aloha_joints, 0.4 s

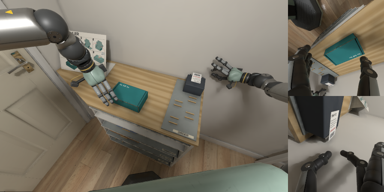R joints 79 77 -114 65 20 46 67, 655 -545 137, 77 57 -30, 0 47 88, 22, tips 0 -20 145, 23 100 132, 0 19 147, -23 102 129. L joints 118 37 -110 108 -65 20 2, 533 112 201, 8 -23 -97, 95 30 0, 126, tips 0 76 145, 23 -74 147, 0 -73 147, -23 -74 147. Torso joints 728. Base. Head -8 50. Camera 131 -13 610, 63 -9 -77, -14 -99 0
[2.058, 0.640, -1.924, 1.881, -1.137, 0.352, 0.030, 1.00, 0.000, 0.076, 0.145, 0.023, -0.074, 0.147, 0.000, -0.073, 0.147, -0.023, -0.074, 0.147, 1.374, 1.338, -1.984, 1.126, 0.347, 0.797, 1.169, 0.17, 0.000, -0.020, 0.145, 0.023, 0.100, 0.132, 0.000, 0.019, 0.147, -0.023, 0.102, 0.129, 0.728, 0.000, 0.000, 0.000, -0.141, 0.871]

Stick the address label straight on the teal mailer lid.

[2.058, 0.641, -1.924, 1.881, -1.137, 0.352, 0.030, 1.00, 0.000, 0.076, 0.145, 0.023, -0.074, 0.147, 0.000, -0.074, 0.147, -0.023, -0.074, 0.147, 1.214, 1.235, -1.909, 0.995, 0.457, 0.800, 1.225, 0.18, 0.000, -0.021, 0.145, 0.023, 0.104, 0.128, 0.000, 0.019, 0.147, -0.023, 0.102, 0.129, 0.728, 0.000, 0.000, 0.000, -0.140, 0.871]
